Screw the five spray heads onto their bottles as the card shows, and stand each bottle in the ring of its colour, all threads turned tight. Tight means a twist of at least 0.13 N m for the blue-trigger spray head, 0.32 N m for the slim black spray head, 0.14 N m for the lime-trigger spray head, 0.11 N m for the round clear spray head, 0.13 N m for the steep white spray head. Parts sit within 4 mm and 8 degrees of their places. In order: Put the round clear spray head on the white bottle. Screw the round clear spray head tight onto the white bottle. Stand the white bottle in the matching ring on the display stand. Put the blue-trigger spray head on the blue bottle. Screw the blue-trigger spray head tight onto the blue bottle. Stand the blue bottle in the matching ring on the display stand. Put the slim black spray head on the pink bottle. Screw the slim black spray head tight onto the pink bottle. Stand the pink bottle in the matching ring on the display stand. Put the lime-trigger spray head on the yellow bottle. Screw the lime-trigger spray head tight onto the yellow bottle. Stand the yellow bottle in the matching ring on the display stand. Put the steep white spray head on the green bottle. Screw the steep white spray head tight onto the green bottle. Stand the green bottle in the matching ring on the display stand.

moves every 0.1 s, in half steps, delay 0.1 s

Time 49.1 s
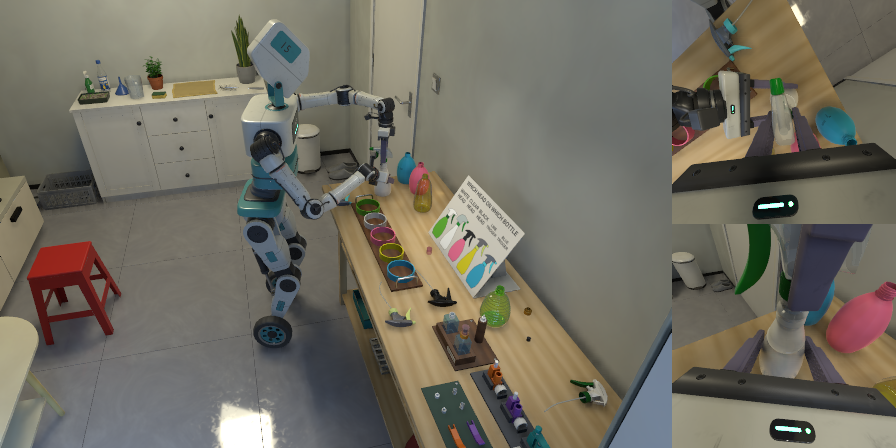C535 R551794766539556573588500453072e467776674 L548766761500600500533500595031e504709821

L500500500500560500500
hold
hold
L500500500500500500500
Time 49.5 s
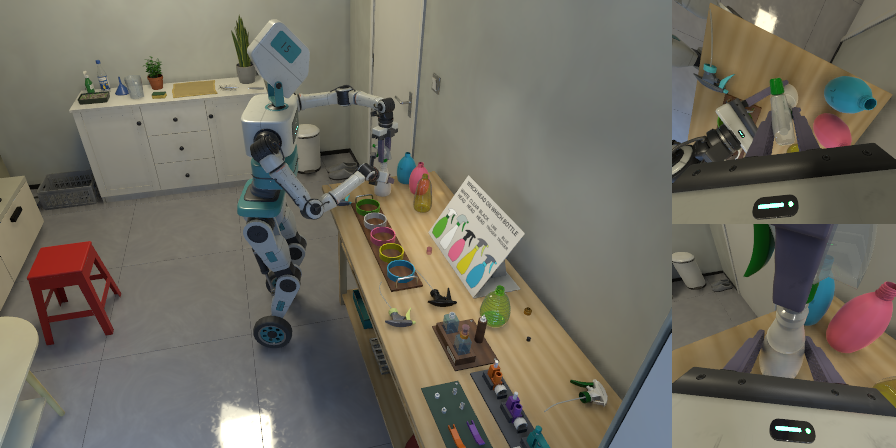C535 R551794766539556573588500453072e467776674 L548766761500600500571500570031e504709821

L500500500500500500510
L500500500500500500509
hold
hold
L500500500499492498500
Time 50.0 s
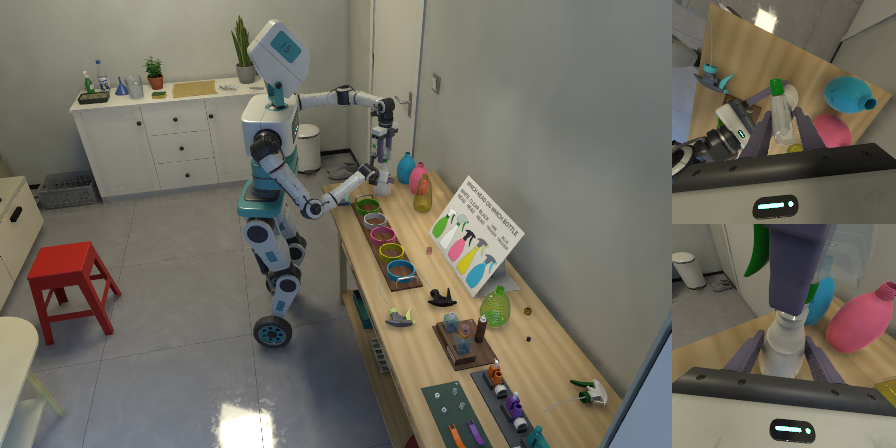C535 R551794766539556573588500453072e467776674 L548766761500600500571500570041e504709821

L500500500500454500500
L500500500500412500500
L500500500500394500500
L500500500500390500500
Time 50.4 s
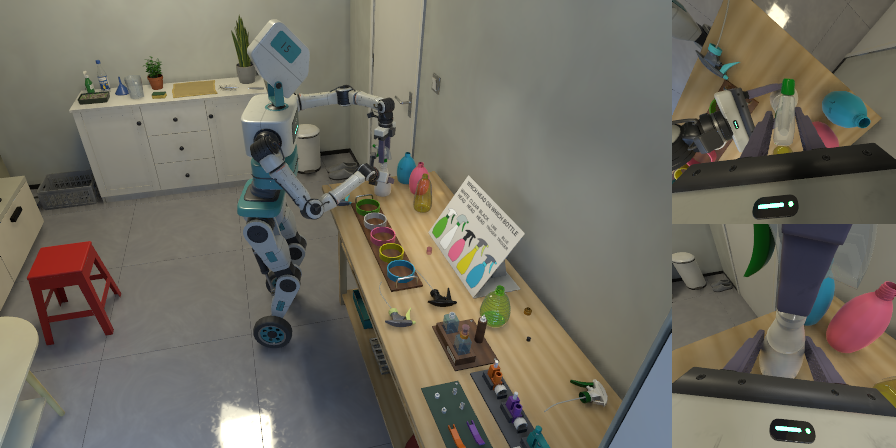C535 R551794766539556573588500453072e467776674 L548766761500600500544500590040e504709821

L500500500500388500500
L500500500500388500500
L500500500500390500500
L500500500500390500500
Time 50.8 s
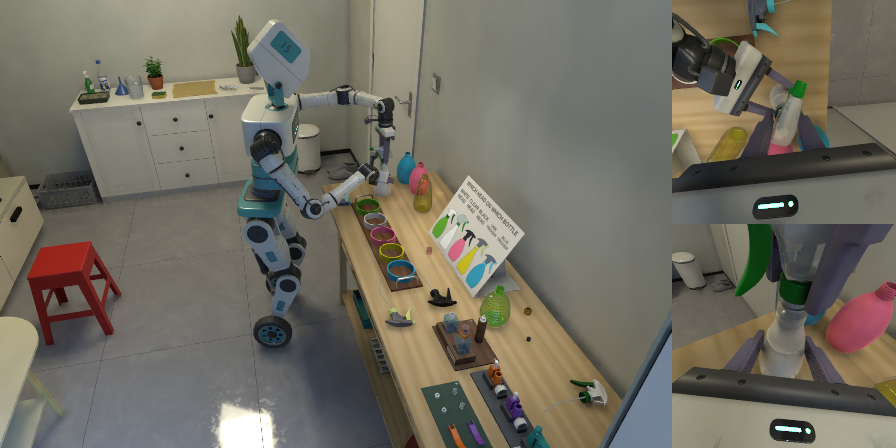C535 R551794766539556573588500453072e467776674 L548766761500600500463500593040e504708821

L500500500498390501500
L500500500498388501500
L501500502500388500500
L500500500500390500500e500494500
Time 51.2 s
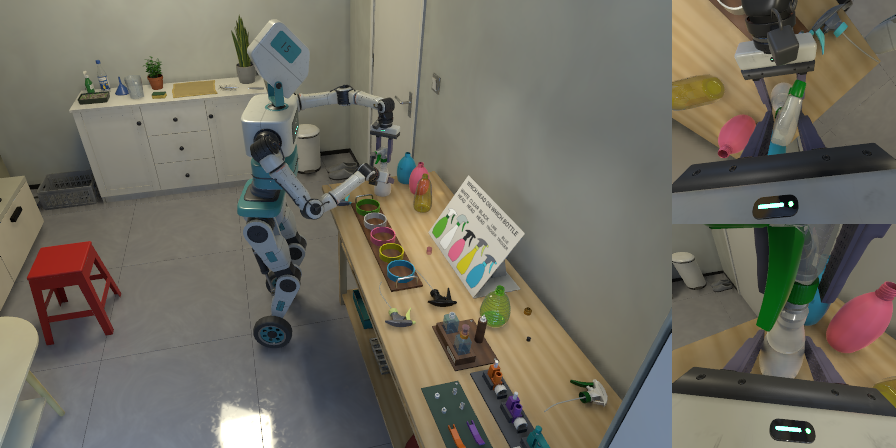C535 R551794766539556573588500453072e467776674 L548766761500600500406500535040e504708821

L500500500500390500500
L500500500500388500500
L500500500500388500500
L500500500500390500500
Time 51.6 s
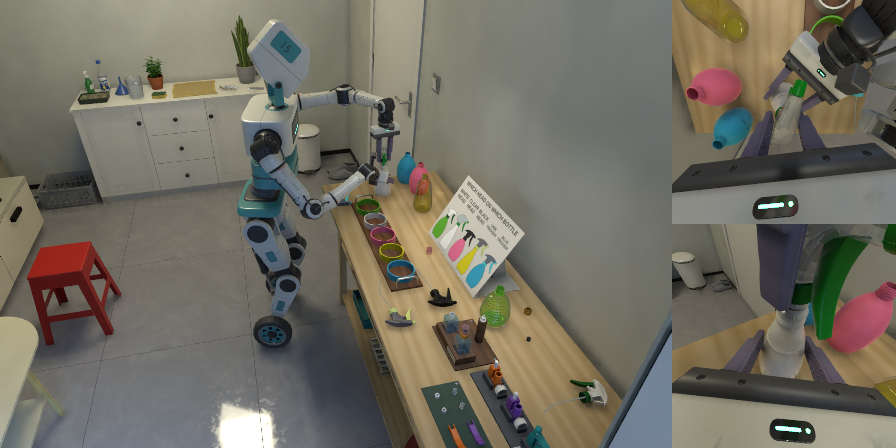C535 R551794766539556573588500453072e467776674 L548766761500600500411500454040e504708821

L500500500500390500500
L500500500500390500500
L500500500500388500500
L500500500500388500500
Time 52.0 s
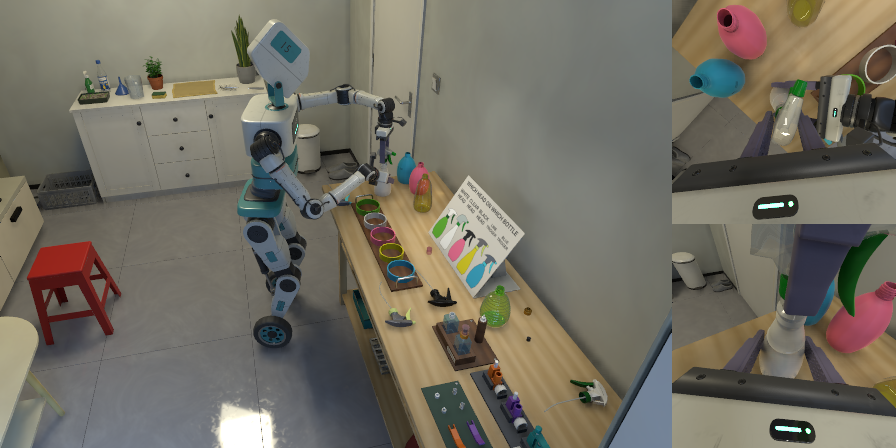C535 R551794766539556573588500453072e467776674 L548766761500600500474500403040e504707821

L500500500500390500500
L501500502500390500500
L501500502500388500500
L500500500500388500500e500492500
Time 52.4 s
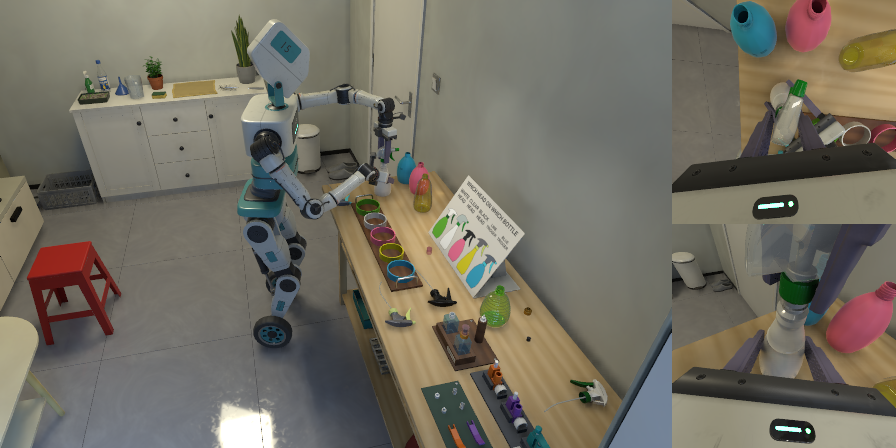C535 R551794766539556573588500453072e467776674 L548766761500600500555500416040e504707821

L500500500500390500500
L500500500500390500500
L500502500500390500500
L500500500500396500500
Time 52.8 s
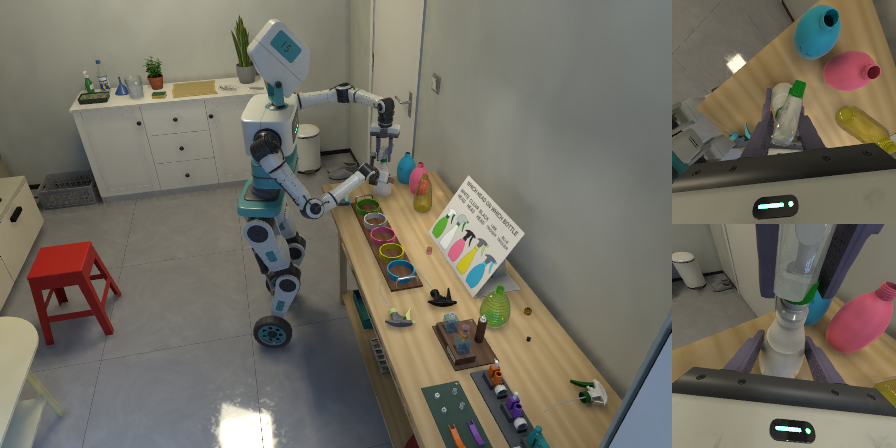C535 R551794766539556573588500453072e466776674 L548766761500600500599500485040e504706822

L499500498500436500500
L499500498500478500500
L500500500
L500500500500500500492
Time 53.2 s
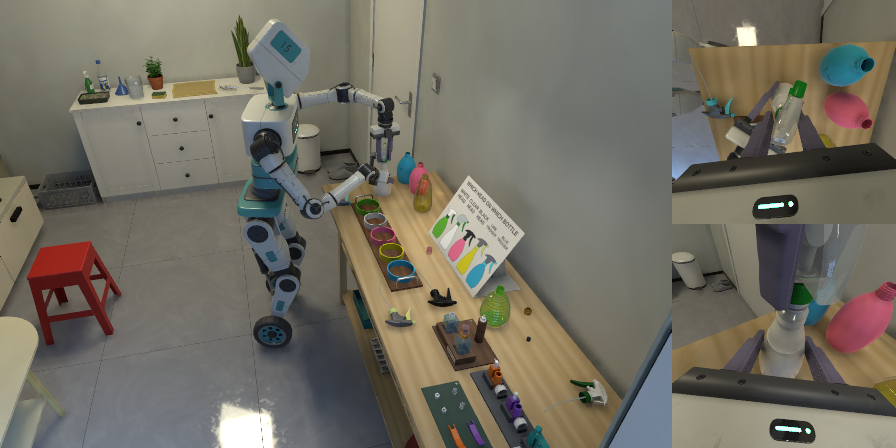C535 R551794766539556573588500453072e466776674 L548766761501600500594500533040e504705821

hold
hold
hold
L500500500500500500492
hold
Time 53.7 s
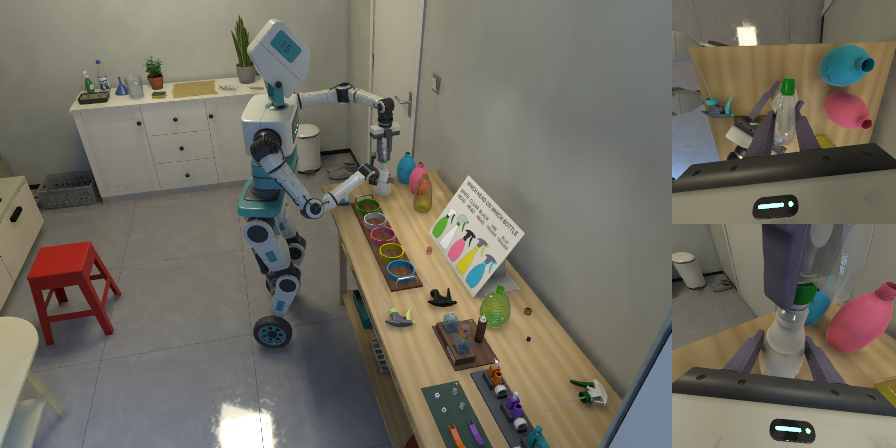C535 R551794766539556573588500453072e466776674 L548766761500600500594500534031e504705821

L500500500500500500492
hold
L500500500500508500500
L500500500500546500500
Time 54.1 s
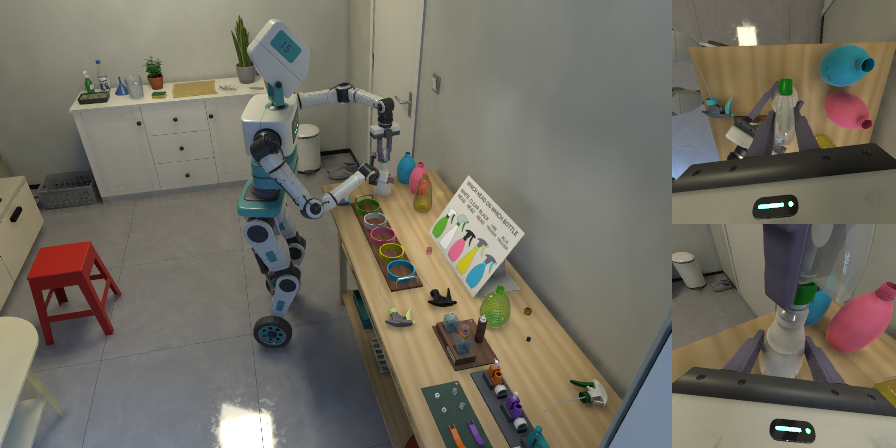C535 R551794766539556573588500453072e466776674 L548766761500600500594500533031e504706821

L500500500500588500500
L500500500500606500500
L500500500500610500500
L500500500500612500500
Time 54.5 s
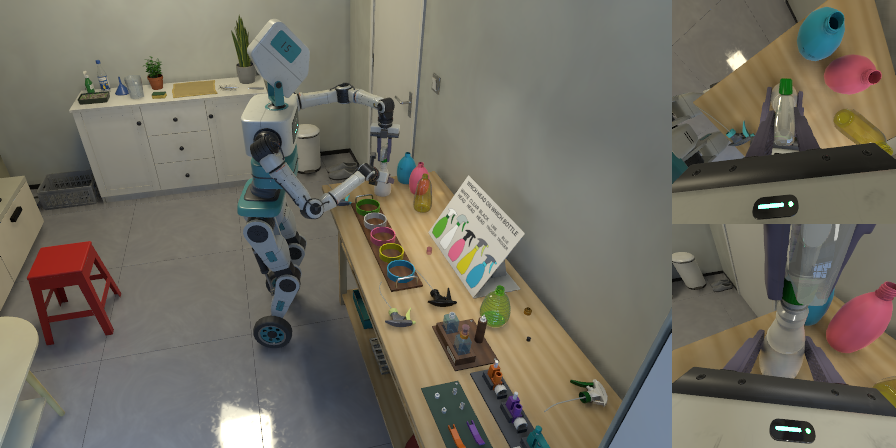C535 R551794766539556573588500453072e466776674 L548766761500600499595500470031e504706822

L500500500500612500500
L500500500500610500500
L500500500500610500500
L500500500500612500500
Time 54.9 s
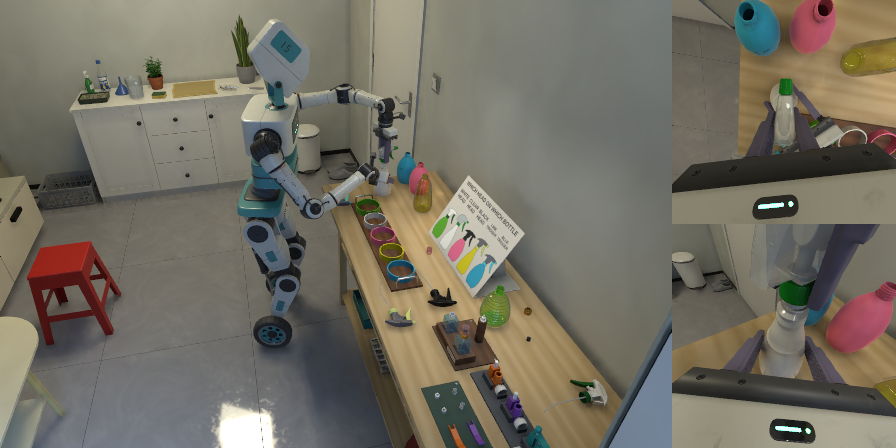C535 R551794766539556573588500453072e466776674 L548766761500600499542500409031e504707821

L500500500500612500500
L500500500500610500500
L500500500500610500500
L501500502499610498500
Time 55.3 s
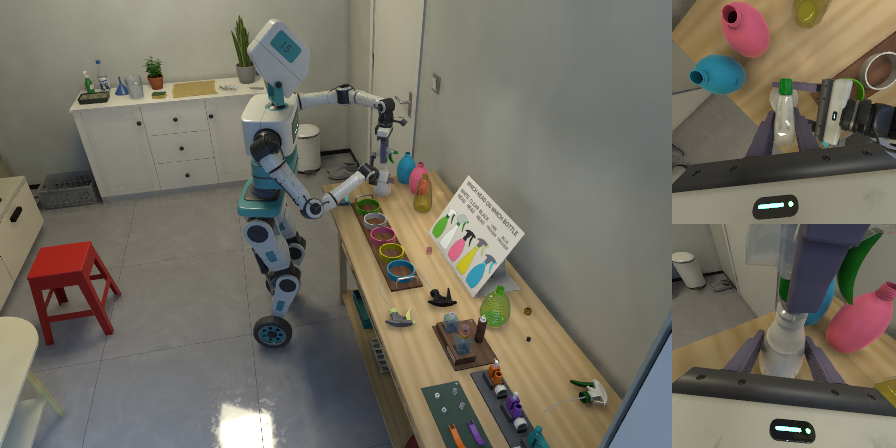C535 R551794766539556573588500453072e466776674 L548766761500600500460500408031e504707821

L501500502499612498500
L501500502500612500500
L500502500500610500500
R500502500501498502504 L500502500502610499500
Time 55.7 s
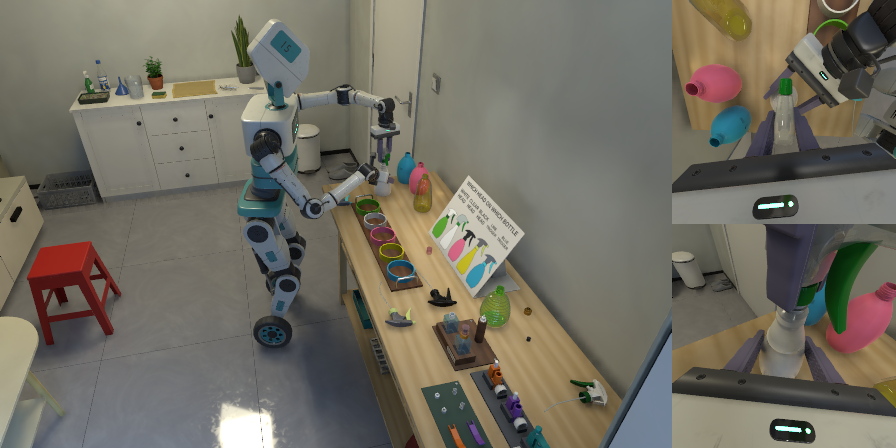C535 R551794766539556573588500453072e467776674 L548766761499600499405499468031e504708821

Re498506505 L500502500500612500500
L500500500500612500500
L499500503500610500500
L500500500500610500500
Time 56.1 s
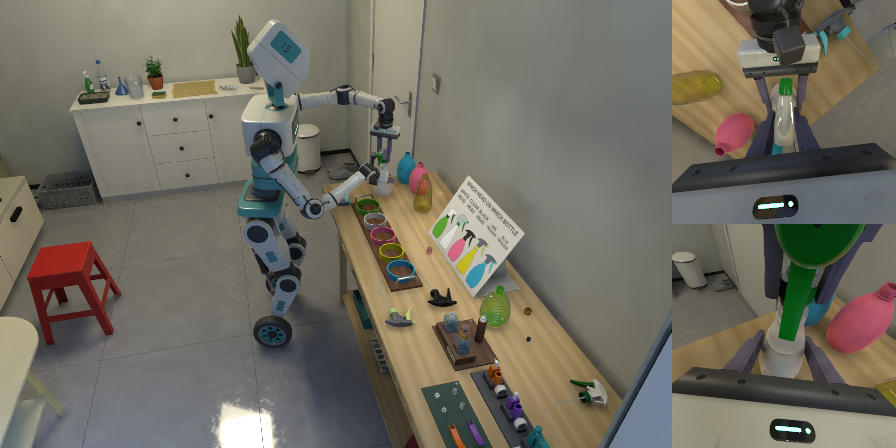C535 R551794767538556573589500454072e466776675 L548766761500600500413500549031e504708821

L500500500500610500500
L500500500500612500500
L500500500500612500500
L500500500500610500500
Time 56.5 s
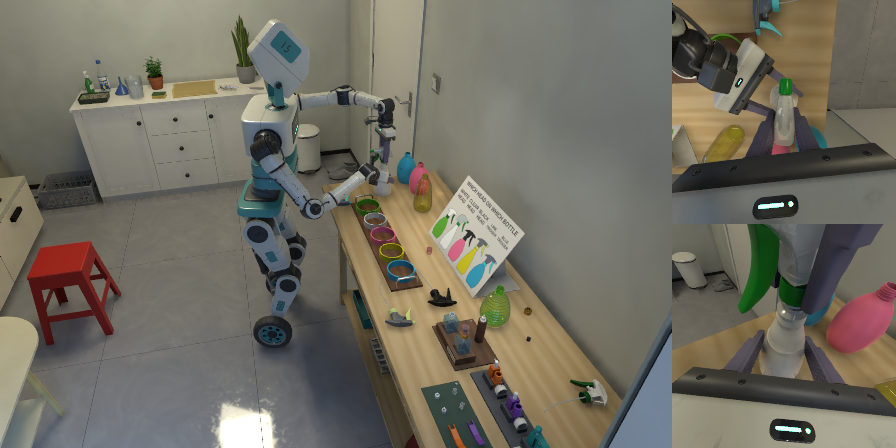C535 R551794766538556573589500454072e466776675 L548766761500600500478500597031e504709821

L500500500500610500500
L500500500500612500500
L500500500500604500500
L500500500500564500500
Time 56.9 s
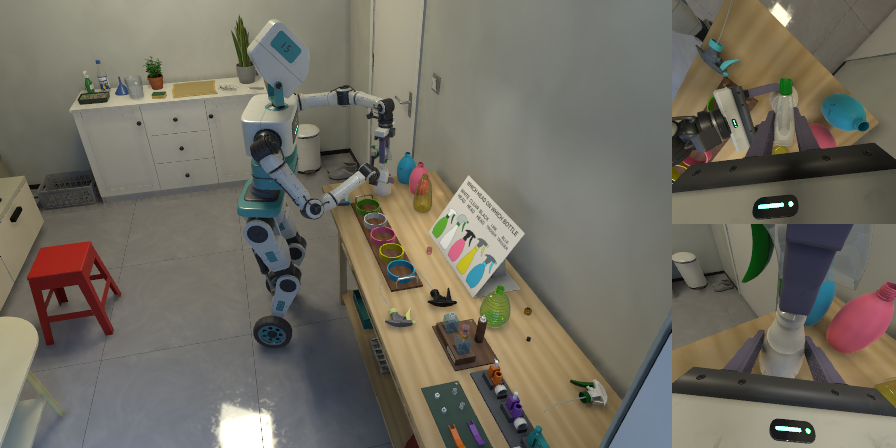C535 R551794766538556573589500454072e466776675 L548766761500600500557500582031e504709821

L500500500500524500500
hold
hold
L500500500500498500510
L500500500500498500509
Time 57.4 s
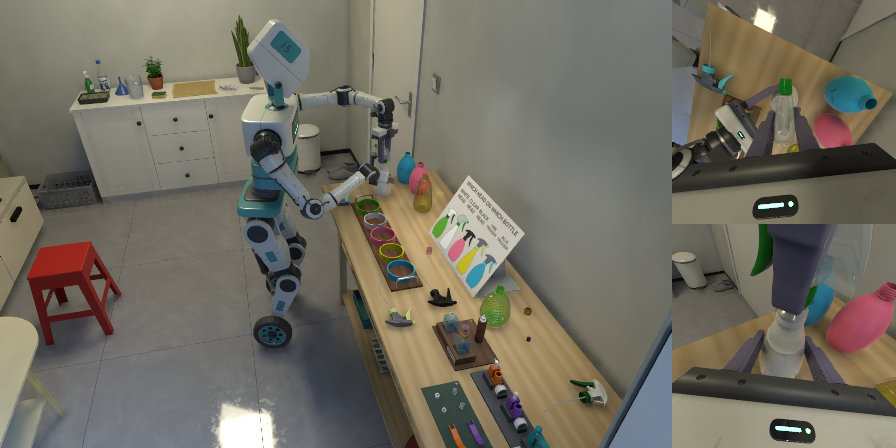C535 R551794766538556573589500454072e466776675 L548767761500600500572500570031e504709821

L500500500500500500500
hold
L500500500500492500500
L500500500500454500500
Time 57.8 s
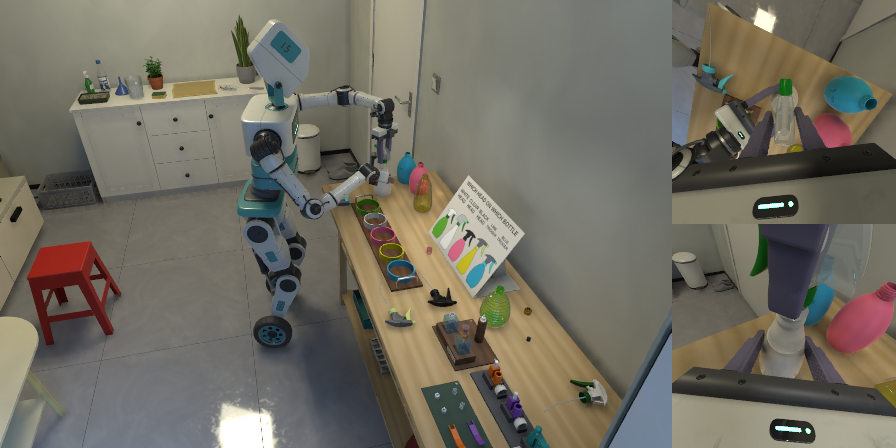C535 R551794766538556573589500454072e466776675 L548767761500600500571500570040e504709821

L500500500500412500500
L500500500500392500500
L500500500500390500500
L500500500498390501500
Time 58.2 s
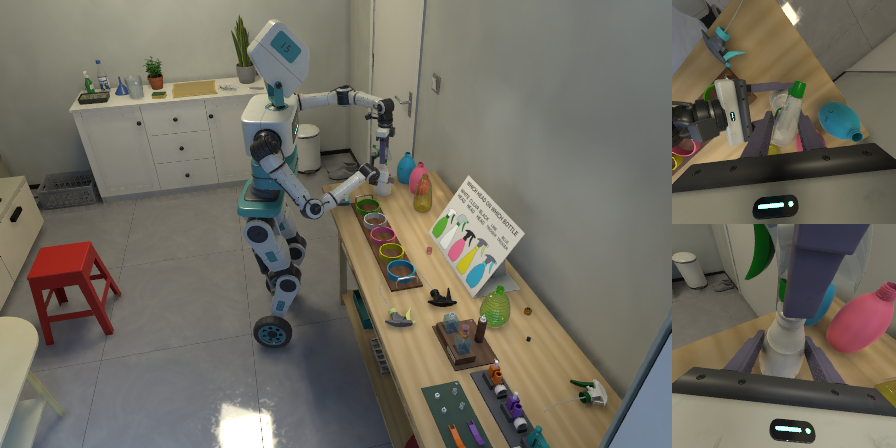C535 R551794766538556573589500454072e466776675 L548766761500600500524500597040e504709821

L502500499498390501500
L503502501500388500500
L500502500500388500500
L500500500500390500500e500492500
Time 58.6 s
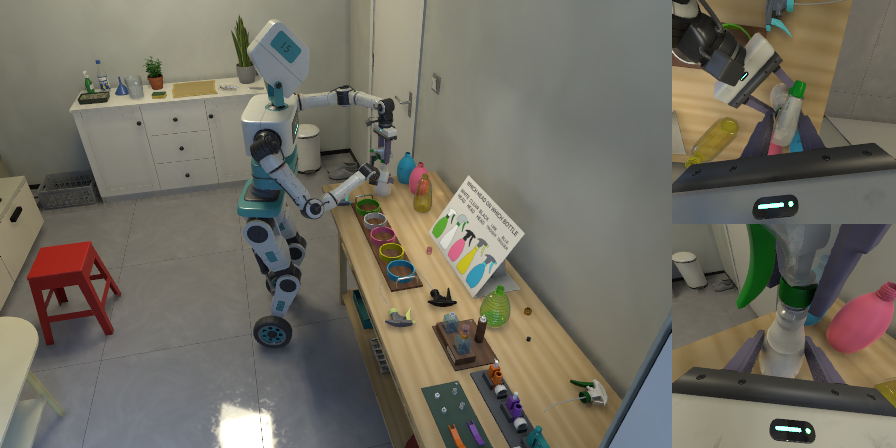C535 R551794766538556573589500454072e467776675 L548767761500600500444500583040e504709821

L501500502500390500500
L500500500500388500500
L500500500498388501500
L500500500498390501500
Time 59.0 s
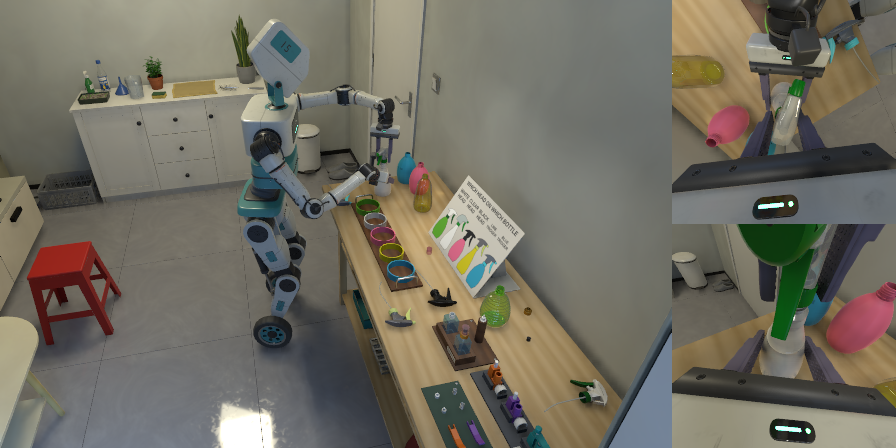C535 R551794766538556573589500454072e466776675 L548766761500600500401500514040e504708821

L500500500500390500500
L500502500500390500500
L500500500500388500500
L500500500500388500500
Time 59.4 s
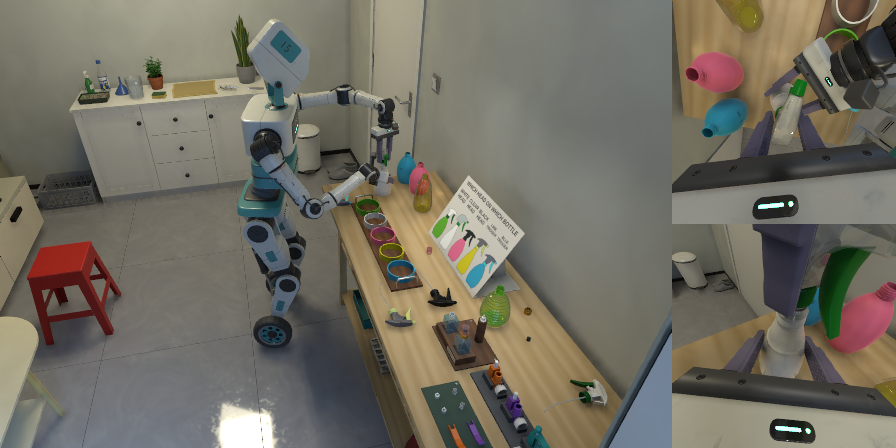C535 R551794766538556573589500454072e466776675 L548766761500600500423500437040e504708821

L500500500500390500500
L500500500500390500500
L502500499500388500500
L502500499500388500500
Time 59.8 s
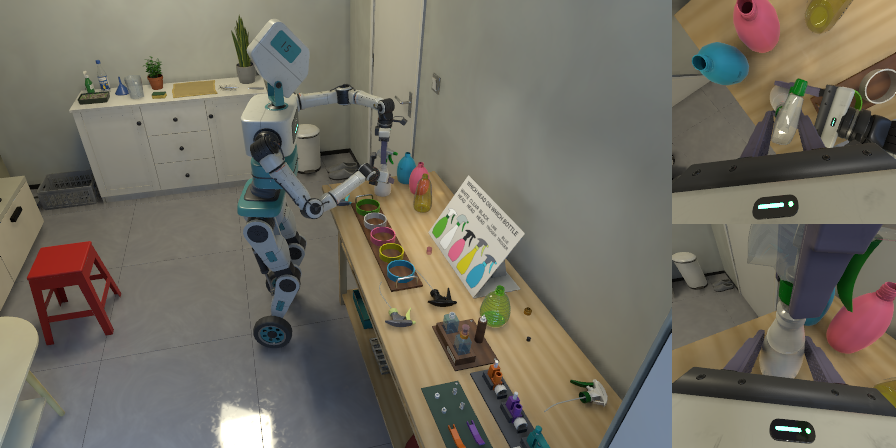C535 R551794766538556573589500454072e466776675 L548766761500600500495500400040e504708821

L500500500500390500500
L501500502500390500500
L501500502500388500500
L500500500500388500500e498488501
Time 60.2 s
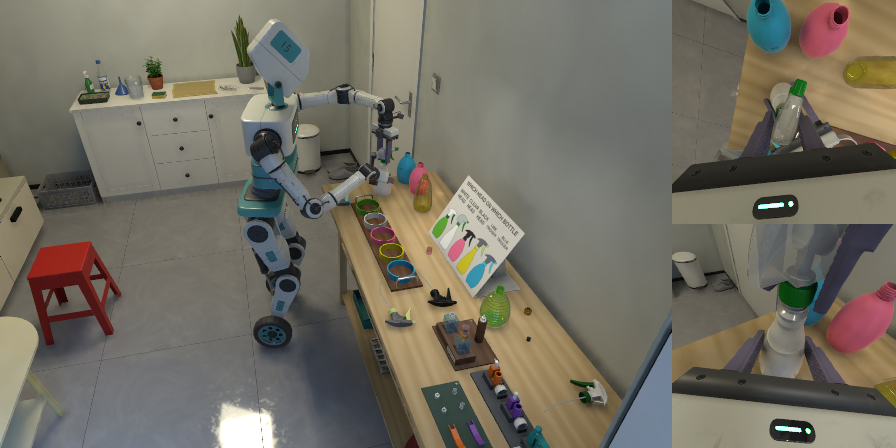C535 R551794766538556573589500454072e466776675 L548766761500600500571500429040e504707821

L500500500500390500500
L500500500500390500500
L500500500500396500500
L500500500500436500500
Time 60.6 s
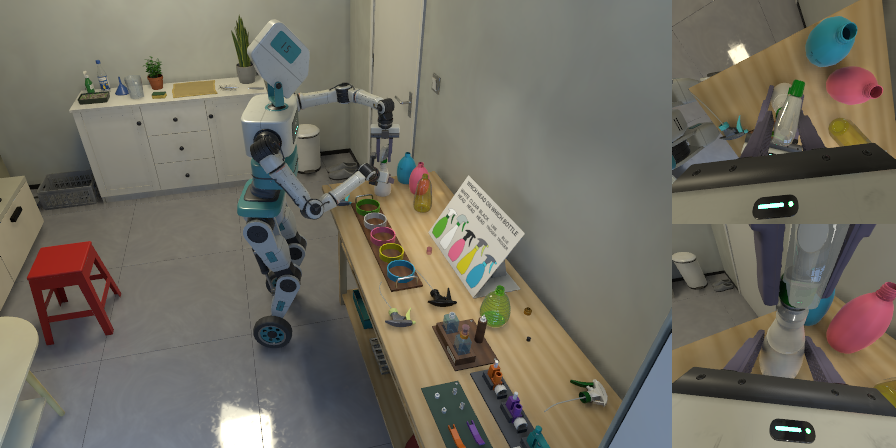C535 R551794766538556573589500454072e467776675 L548766761500600500600500505040e504706822

L500500500500478500500
hold
L500500500500500500492
hold
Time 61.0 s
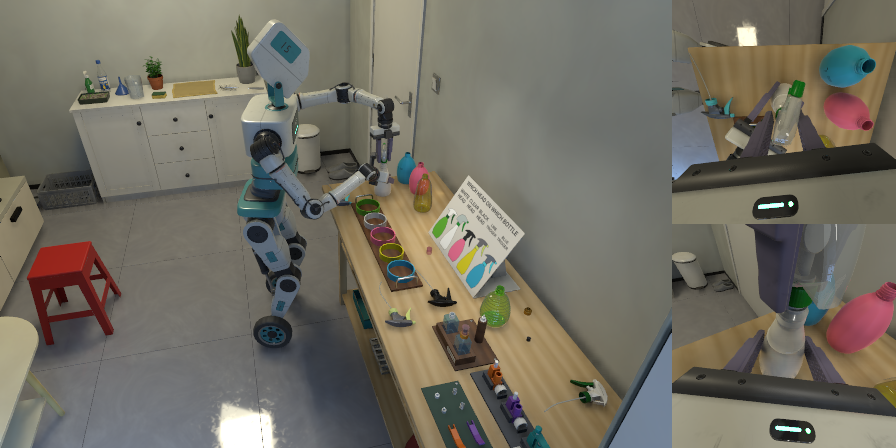C535 R551794766538556573589500454072e466776675 L548766761500600500594500534040e504705821

hold
L502502499500500500492
hold
L500502500500500500492
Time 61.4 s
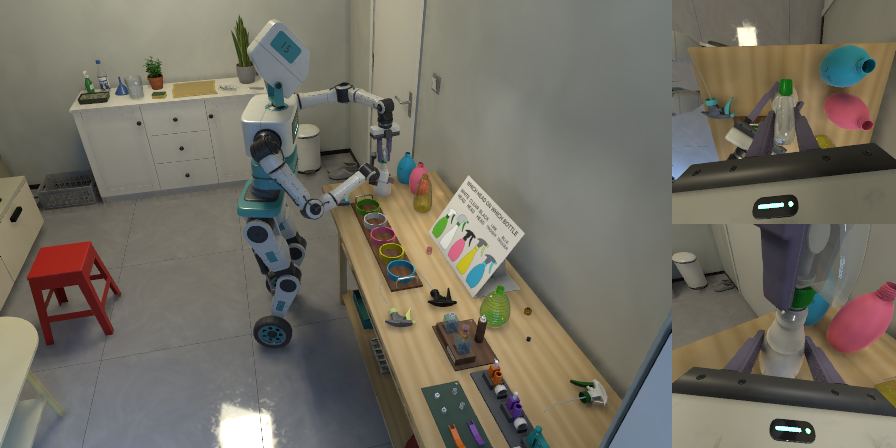C535 R551794766538556573589500454072e467776675 L548766761500600500594500534031e504705821

hold
hold
L502502499500546500500
L502502499500592500500
L500502500500608500500
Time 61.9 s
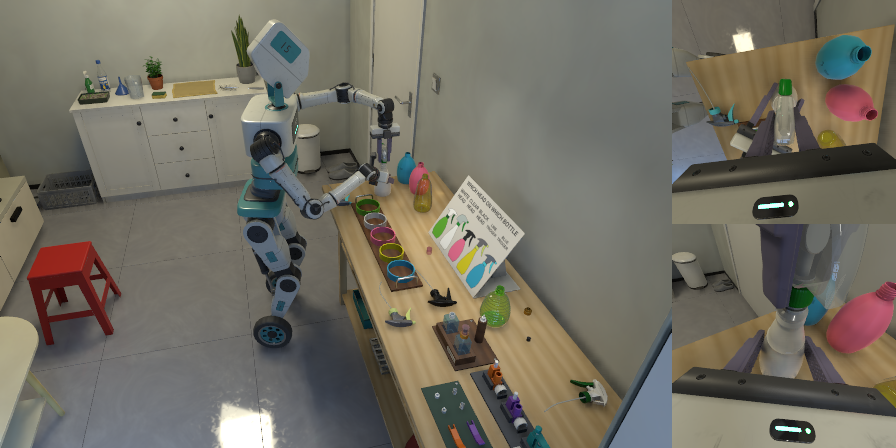C535 R551794766538556573589500454072e467776675 L548766761500600500599500511030e504705821

L500502500500610500500
L500502500500610500500
L500502500500610500500
L500502500500610500500
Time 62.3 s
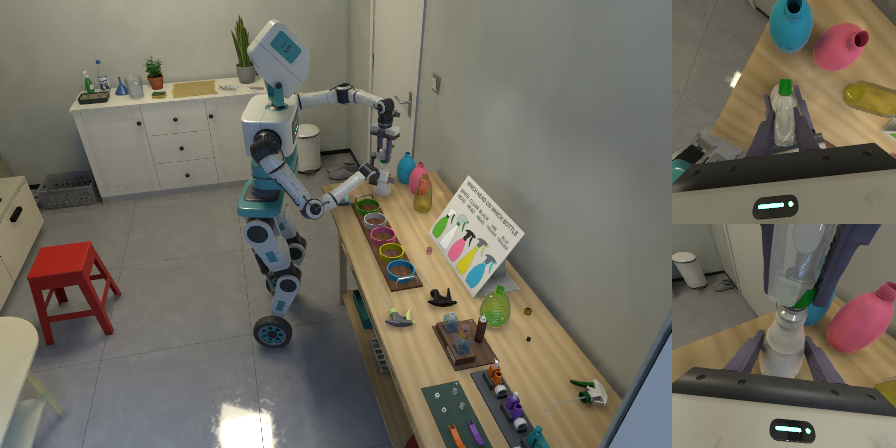C535 R551794766538556573589500454072e466776675 L548766761501600500576499435030e504706822

L498502501500610500500
L498502501500610500500
L498502501500610500500
L498502501503610501500
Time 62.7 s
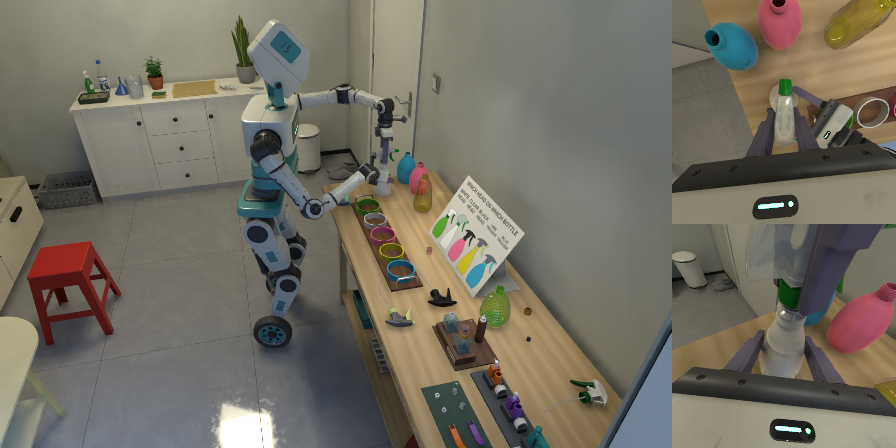C535 R551794766538556573589500454072e466776675 L548767761500600499503499400030e504707822

L498502501503610501500
L501502502500608500500
L501502502500608500500
L501502502500610500500
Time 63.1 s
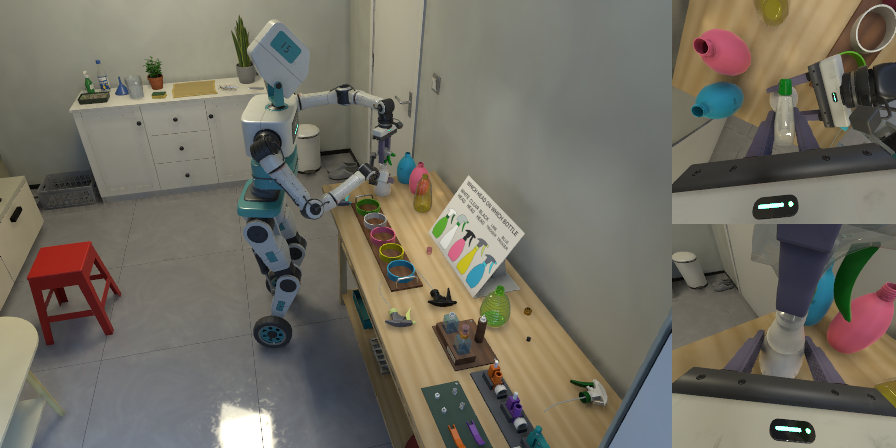C535 R551794767538556573589500454072e466776675 L548767761500600499429499430030e504708821

L501502502502610499500
L501502502502610499500
L501502502500610500500
L501502502500610500500
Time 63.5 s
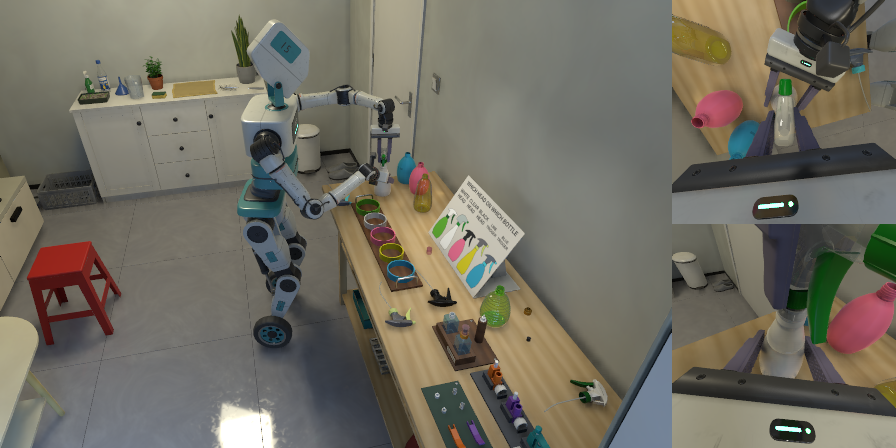C535 R551794767538556573589500454072e467776675 L548767761500600500400500505030e504708821

L501502502501610497500
L501502502501610497500
L503502501500608500500
L503502501500608500500
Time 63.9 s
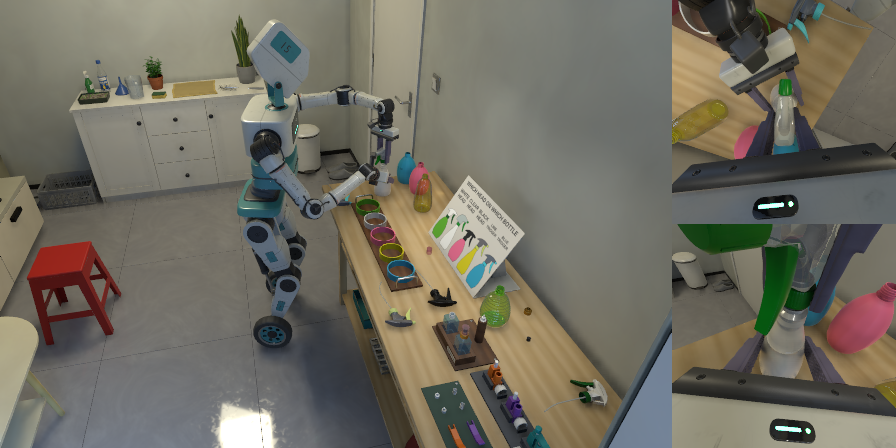C535 R551794767538556573589500454072e467776675 L548767761500600500436500577030e504709821

L503502501499610498500
L502502499499610498500
L502502499499606498500
L502502499499586498500
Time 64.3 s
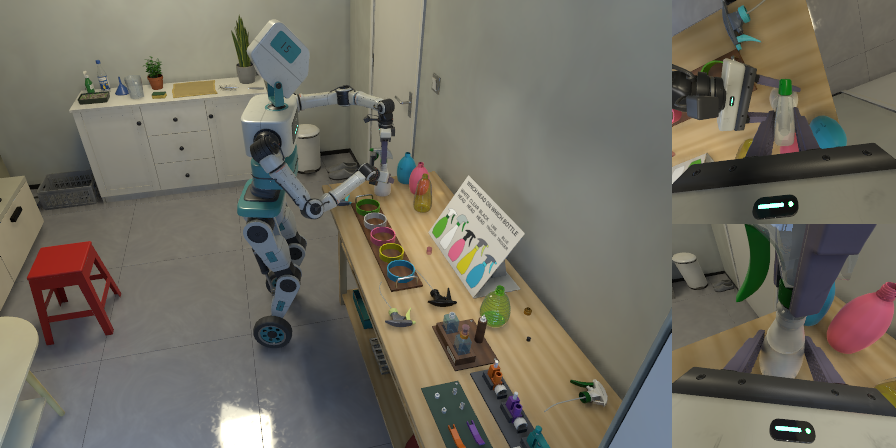C535 R551794767538556574589500454072e467776675 L548767761500600500512500599030e504709821

L502502499500566500500
R500502500500500500500 L502502499500556500500
L502502499500550500500
L500502500500532500500
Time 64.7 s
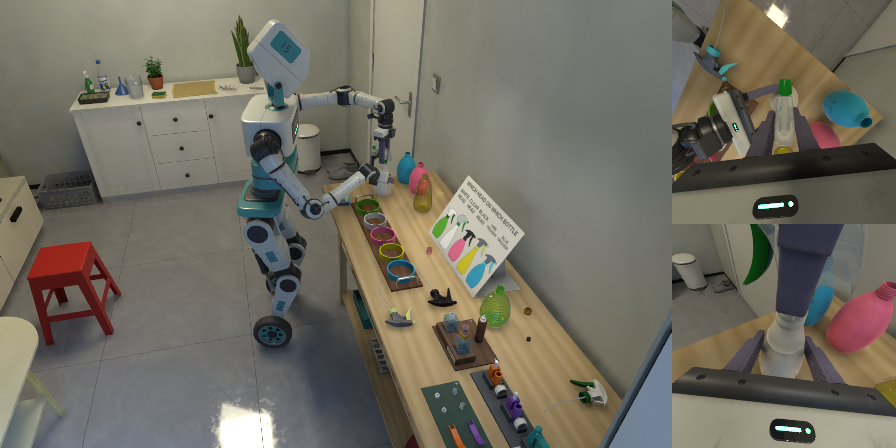C535 R552794766539556573588500453072e466776675 L548767761500600500558500582031e504709821

L500502500500514500500
R497502499
L501502502
L501502502500502500510
L501502502500502500509
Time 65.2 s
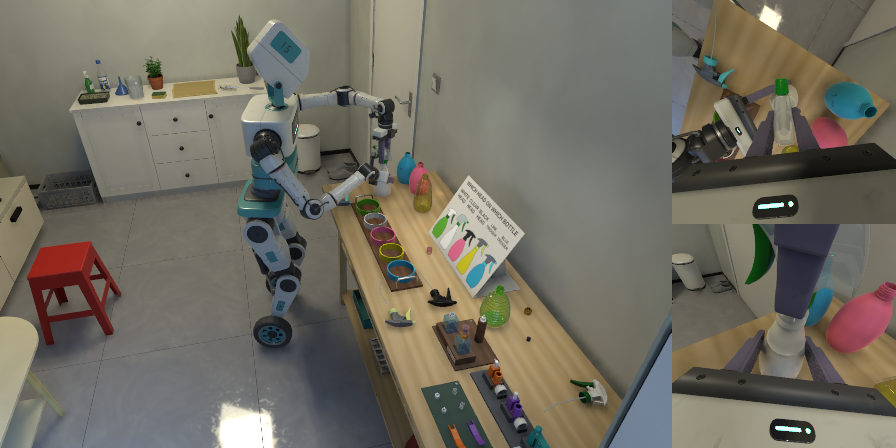C535 R551794767539556573588500453071e466777675 L548767761500600500565500576030e504709821

hold
hold
hold
hold
